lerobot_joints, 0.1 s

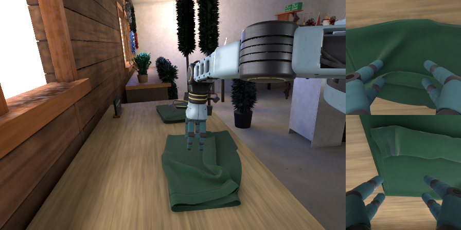R joints 86 51 -96 96 80 -71 -55, 541 -227 92, 20 5 -98, -22 98 0, 70, tips 18 -43 131, 19 43 131, -19 43 131, -19 -43 131. L joints 94 2 -106 71 -88 76 -8, 514 -40 99, 12 3 -99, 23 -97 0, 70, tips 19 43 131, 19 -43 131, -19 -43 131, -19 43 131. Torso joints 684. Base. Camera 427 625 412, 21 -93 -31, -98 -20 -6
{"right_j1.pos": 86.3, "right_j2.pos": 51.1, "right_j3.pos": -96.1, "right_j4.pos": 96.4, "right_j5.pos": 79.9, "right_j6.pos": -71.2, "right_j7.pos": -55.5, "right_grip.pos": 62, "right_thumb_x.pos": 18.4, "right_thumb_y.pos": -42.7, "right_thumb_z.pos": 131.2, "right_index_x.pos": 18.6, "right_index_y.pos": 43.1, "right_index_z.pos": 131.2, "right_middle_x.pos": -18.6, "right_middle_y.pos": 42.8, "right_middle_z.pos": 131.3, "right_ring_x.pos": -18.6, "right_ring_y.pos": -43.1, "right_ring_z.pos": 131.2, "left_j1.pos": 94.2, "left_j2.pos": 1.8, "left_j3.pos": -105.9, "left_j4.pos": 70.7, "left_j5.pos": -87.9, "left_j6.pos": 75.6, "left_j7.pos": -7.7, "left_grip.pos": 63, "left_thumb_x.pos": 18.6, "left_thumb_y.pos": 43.2, "left_thumb_z.pos": 131.3, "left_index_x.pos": 18.6, "left_index_y.pos": -43.2, "left_index_z.pos": 131.3, "left_middle_x.pos": -18.6, "left_middle_y.pos": -43.0, "left_middle_z.pos": 131.4, "left_ring_x.pos": -18.6, "left_ring_y.pos": 43.1, "left_ring_z.pos": 131.3, "t1.pos": 684.2, "forward.pos": 0.0, "left.pos": 0.0, "turn_left.pos": 0.0}

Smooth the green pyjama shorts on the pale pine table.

{"right_j1.pos": 83.4, "right_j2.pos": 45.8, "right_j3.pos": -97.0, "right_j4.pos": 88.4, "right_j5.pos": 82.0, "right_j6.pos": -72.2, "right_j7.pos": -58.5, "right_grip.pos": 63, "right_thumb_x.pos": 18.4, "right_thumb_y.pos": -42.9, "right_thumb_z.pos": 131.2, "right_index_x.pos": 18.6, "right_index_y.pos": 43.5, "right_index_z.pos": 131.2, "right_middle_x.pos": -18.6, "right_middle_y.pos": 42.6, "right_middle_z.pos": 131.2, "right_ring_x.pos": -18.6, "right_ring_y.pos": -43.5, "right_ring_z.pos": 131.2, "left_j1.pos": 88.8, "left_j2.pos": -2.7, "left_j3.pos": -106.5, "left_j4.pos": 60.1, "left_j5.pos": -87.0, "left_j6.pos": 74.2, "left_j7.pos": -13.6, "left_grip.pos": 63, "left_thumb_x.pos": 18.6, "left_thumb_y.pos": 43.3, "left_thumb_z.pos": 131.3, "left_index_x.pos": 18.6, "left_index_y.pos": -43.5, "left_index_z.pos": 131.2, "left_middle_x.pos": -18.6, "left_middle_y.pos": -43.3, "left_middle_z.pos": 131.4, "left_ring_x.pos": -18.6, "left_ring_y.pos": 43.5, "left_ring_z.pos": 131.3, "t1.pos": 684.2, "forward.pos": -0.1, "left.pos": 0.1, "turn_left.pos": 0.0}
